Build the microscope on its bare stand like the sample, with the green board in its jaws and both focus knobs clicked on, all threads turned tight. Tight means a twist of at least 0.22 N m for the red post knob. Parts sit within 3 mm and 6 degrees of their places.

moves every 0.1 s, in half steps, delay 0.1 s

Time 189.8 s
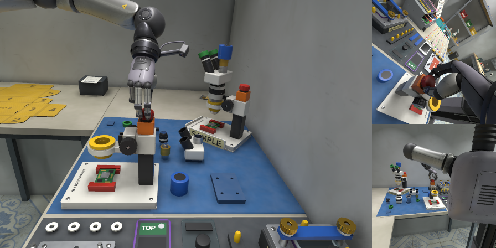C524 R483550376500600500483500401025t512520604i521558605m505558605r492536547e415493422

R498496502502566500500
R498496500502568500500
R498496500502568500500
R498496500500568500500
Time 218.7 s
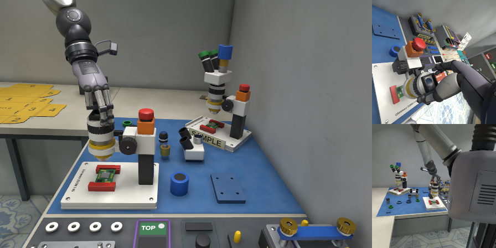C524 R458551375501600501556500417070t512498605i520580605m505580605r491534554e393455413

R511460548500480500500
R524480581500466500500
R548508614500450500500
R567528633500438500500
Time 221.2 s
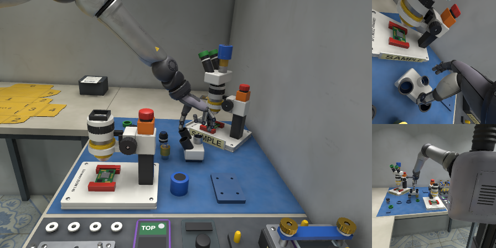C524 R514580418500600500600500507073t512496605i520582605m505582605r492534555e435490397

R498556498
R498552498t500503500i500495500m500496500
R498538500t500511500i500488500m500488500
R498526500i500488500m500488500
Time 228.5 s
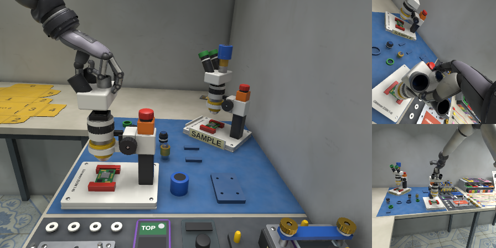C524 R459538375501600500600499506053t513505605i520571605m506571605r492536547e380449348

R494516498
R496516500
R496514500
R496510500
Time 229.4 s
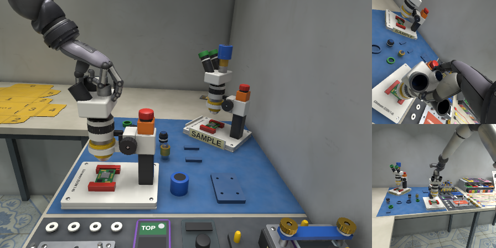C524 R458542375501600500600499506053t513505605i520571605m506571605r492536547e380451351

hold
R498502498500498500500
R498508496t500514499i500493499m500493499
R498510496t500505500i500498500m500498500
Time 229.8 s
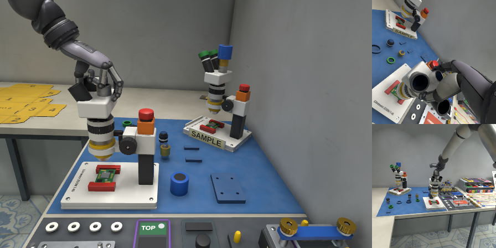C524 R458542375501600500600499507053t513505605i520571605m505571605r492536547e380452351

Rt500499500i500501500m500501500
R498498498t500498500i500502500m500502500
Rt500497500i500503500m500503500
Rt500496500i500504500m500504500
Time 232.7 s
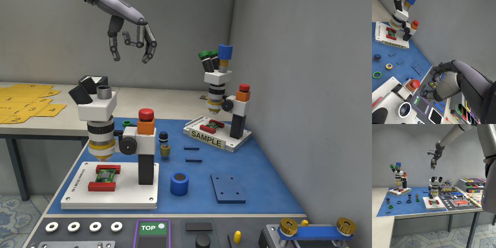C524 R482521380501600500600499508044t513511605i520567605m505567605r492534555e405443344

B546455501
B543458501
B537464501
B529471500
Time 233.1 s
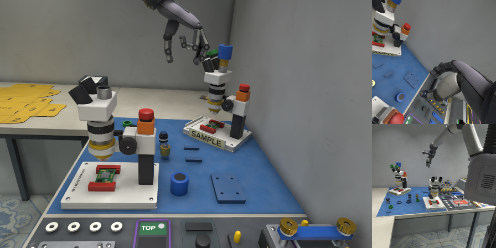C524 R508522387500600500600500508044t513511605i520567605m505567605r492534555e429443350

B520480500
B511490500
hold
hold
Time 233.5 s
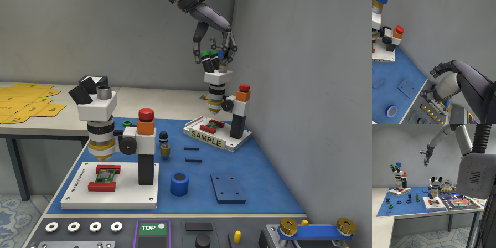C524 R518522389500600500600500508044t513511605i520567605m505567605r492534555e436442352

hold
hold
hold
hold
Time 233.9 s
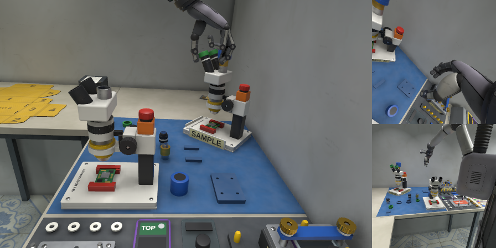C524 R517521389501600500600499508044t513511605i520567605m505567605r492534555e437443352

hold
hold
hold
hold
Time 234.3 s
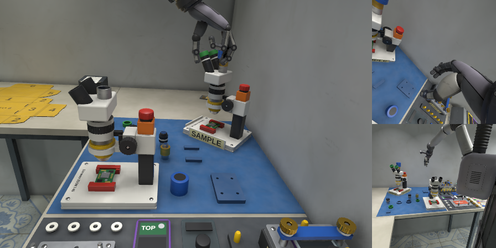C524 R517521389501600500600499508044t513511605i520567605m505567605r492534555e437443352

R493502518500498500500
R488508539500494500500
R482522575502484502500
R480538607504472502500
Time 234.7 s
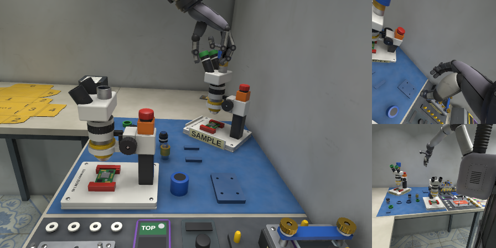C524 R516522392500600500599500510044t513511605i520567605m505567605r492534555e437444354

R475556634506462504500
R470570650506456506500
R460580652508452506500
R450584653508450506500
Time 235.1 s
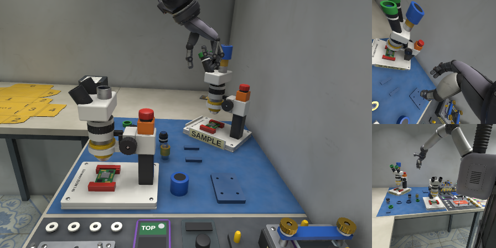C524 R513532414498600502595501530044t513511605i520567605m505567605r492534555e444452362

R440588647508448506500
R432590642508448506500
R423594636510448505500
R415596629510448505500
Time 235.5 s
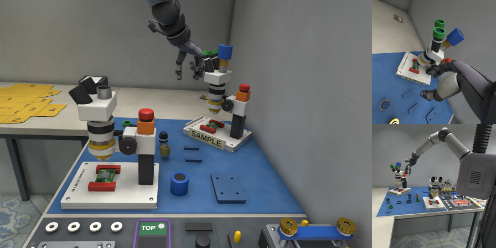C524 R503546438493600505583503556044t513511605i520567605m505567605r492534555e451464371

R404598621510450505500
R396598614508450506500
R389598604508452506500
R389598592508454504500
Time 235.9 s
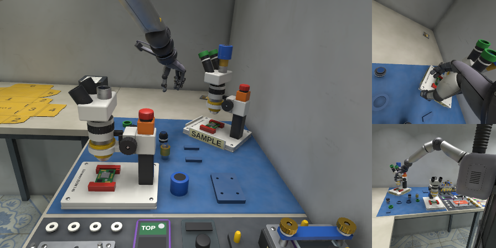C524 R488562458488599507563502577044t513511605i520567605m505567605r492534555e455481379

R398590574506462504500
R413578555506470504500
R436560533504482502500
R457544518
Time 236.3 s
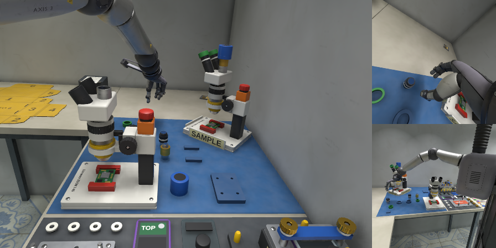C524 R473577471485599507546501589044t513511605i520567605m505567605r492534555e453497385

R476528509
R488518505
R494508502
hold
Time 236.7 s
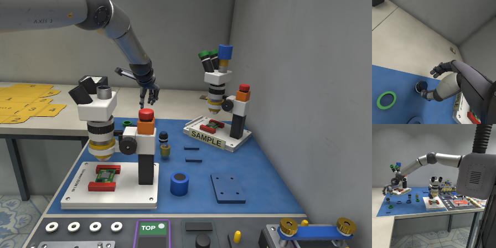C524 R469582473484598507544500590044t513511605i520567605m505567605r492534555e452500386

hold
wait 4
R498498496
hold
hold
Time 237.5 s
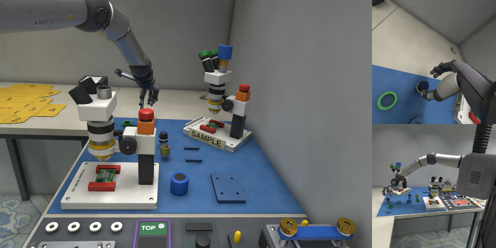C524 R469583473484598508544500590044t513511605i520567605m505567605r492534555e452500386

hold
hold
R500514498
R500532498
R500548498
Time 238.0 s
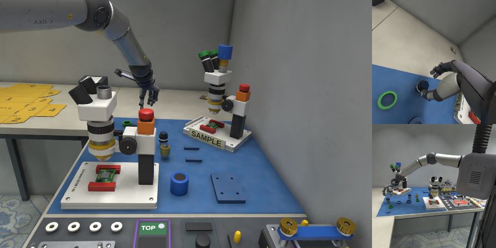C524 R469584472484598508544500590044t513511605i520567605m505567605r492534555e452502386

R500550498t500505500i500496500m500496500
R498542498t500512500i500488500m500488500
R498530498t500512500m500488500
Rt500503499i500499500m500499499
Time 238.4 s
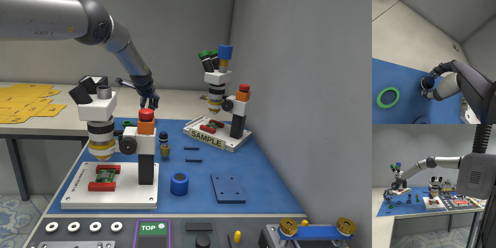C524 R469592472484598507544500590031t513517605i520560605m505561605r492534555e451509386

Rt501507498i500498499m500498498r500500499
Rt501513497i499495499m500495498r500500497
Rt501515496i499492498m500493498
hold
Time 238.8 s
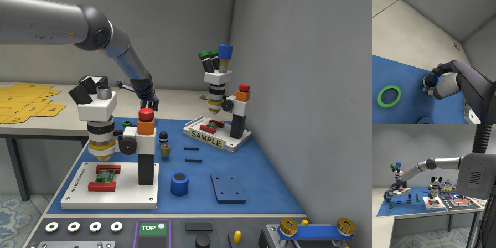C524 R469593472484598508544500590024t513522604i520559605m506558604r492534554e451510386

Rt501514496i499492498m499493498r500500498
Rr500500498
Rr500500498
R498490500
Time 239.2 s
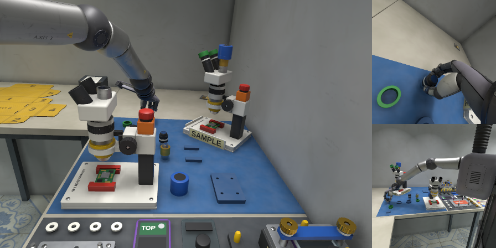C524 R469593472484598508544500590023t513522604i520558605m505558604r492534551e451510386

R498478498r500500498
R498460498
R498442498
R498436498r500501498
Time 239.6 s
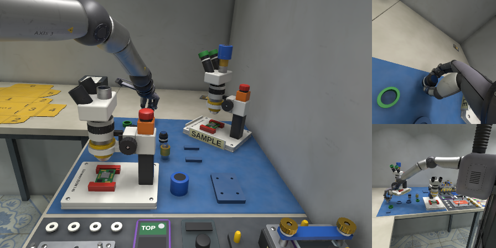C524 R469588472484598508544500590023t513522604i520558605m505558604r492534549e451505386

R500442498
R500460498
R498476498
Rt500513496r500501499
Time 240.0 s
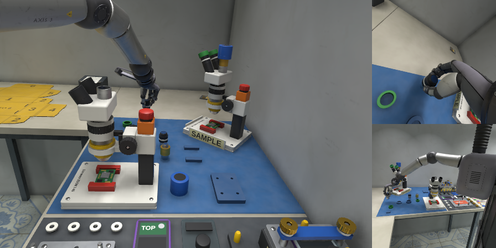C524 R469581472484598508544500590023t513522604i520558605m505558604r492535548e452498386

hold
hold
R498498500
hold
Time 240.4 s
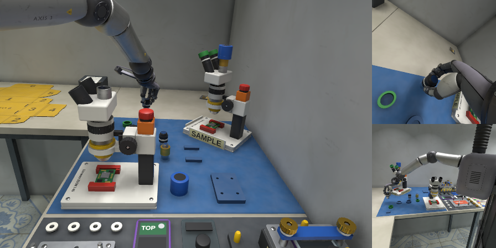C524 R469580472484598508544500590023t512522604i520558605m505558604r492536547e452498386

hold
B499499500
B492494500
B480485500
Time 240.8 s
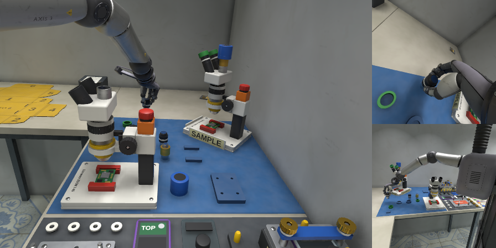C524 R469581472484598507544500590023t512522604i520558605m505558604r492536547e452498384

B469476500
B464472500
B468475500
B479484500
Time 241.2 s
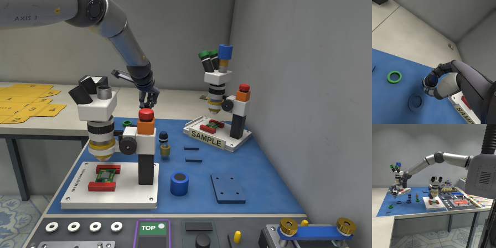C524 R471580453484598508544500590023t512522604i520558605m505558604r492536547e454497368

hold
hold
hold
hold
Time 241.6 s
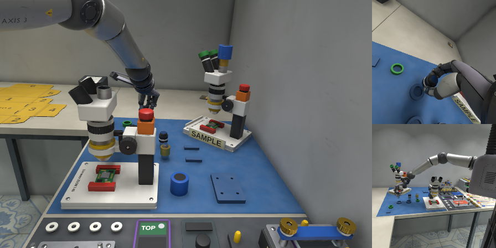C524 R471581453484599507544500590023t512522604i520558605m505558604r492536547e454498366

hold
hold
hold
hold
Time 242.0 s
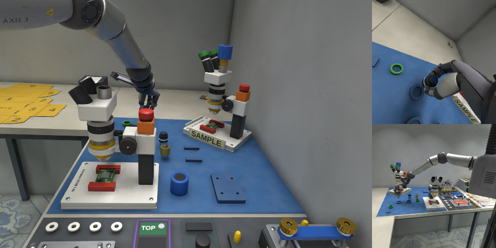C524 R471580452484598508544500590023t512522604i520558605m505558604r492536547e454498366

hold
hold
R493484488500498498500
R489468479498492498500
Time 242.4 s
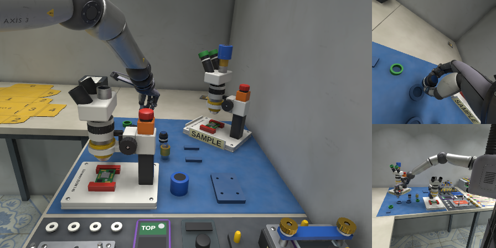C524 R471580452484598508544500590023t512522604i520558605m505558604r492536547e454497365

R480438461496480494500
R473414443491468490500
R462390424489454487500
R455378408485442483500
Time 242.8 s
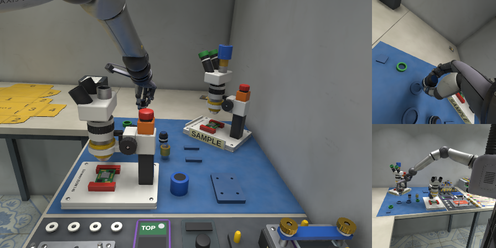C524 R468569444488599502530502595023t512522604i520558605m505558604r492536547e457482360

R448372399483434481500
R444372393481428479500
R442376389481426479500t502513497m501493498
R442382383481422477500
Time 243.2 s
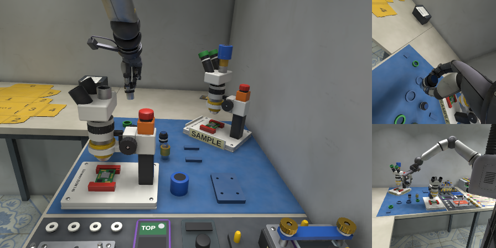C524 R460549427501600490494510599023t512522604i520558605m505558605r492536547e461465344

R442390381481422477500
R441400379479422477500
R441410379479422477500e515468407
R443422379479422477500
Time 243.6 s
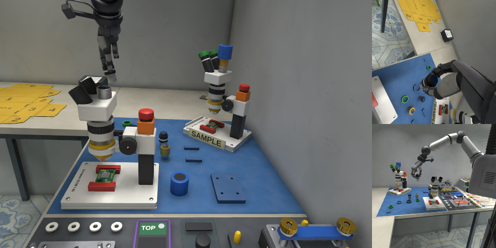C524 R451532407520597484455523586024t513521604i520558605m506557605r492536547e464456327

R448436383479424477500
R452452386481426479500
R461470402483436481500
R472486419485450485500
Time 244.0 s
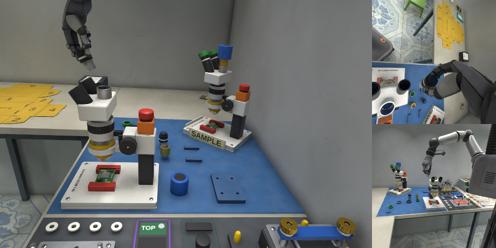C524 R444523389538592487428538558024t513521604i520558605m506557605r492536547e465453315

R483502443489466491500
R492510462494480494500
R499512480
R502510492
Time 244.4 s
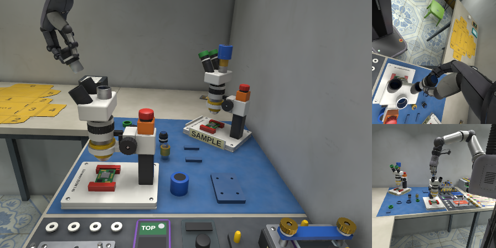C524 R442524381544589489422544545024t513521604i520558605m506557605r492536547e465453311

R500506498498500500500
R500504500
hold
R498500500
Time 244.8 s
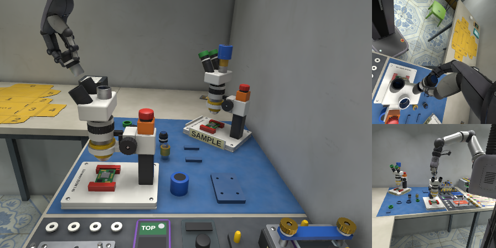C524 R443525381543589488422544545024t513521604i520558605m506557605r492536547e466454311

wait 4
R496500502
hold
hold
R498498502
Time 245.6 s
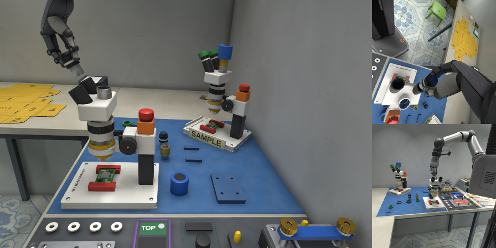C524 R442525381543589488422544545024t513521604i520558605m506557605r492536547e466454312

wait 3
R500506504
R504512506502498498500
R508516506
R508516504
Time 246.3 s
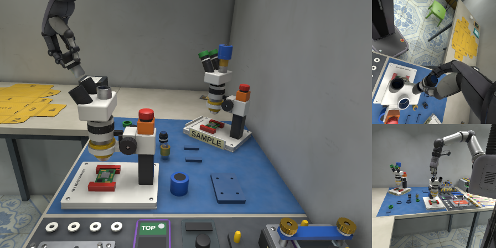C524 R443526382544589489422544545024t513521604i520558605m506557605r492536547e466454312

R508514502
R506512500
hold
hold
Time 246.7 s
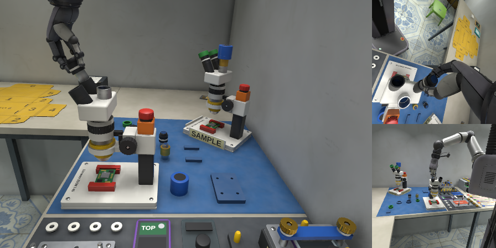C524 R445529382544589489422544544024t513521604i520558605m506557605r492536547e467455312

hold
hold
R502508500
R506516500502500500500
R510522499
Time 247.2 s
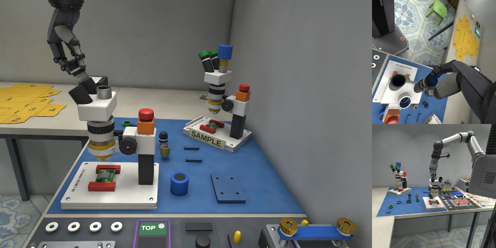C524 R445530382544589489422544544024t513521604i520558605m506557605r492536547e467455313

R512522499t501511497i499495499m499495498
R508516500t500504500i500498500m500498500
Rt500499500i500501500m500501500
Rt500498500i500502500m501502500
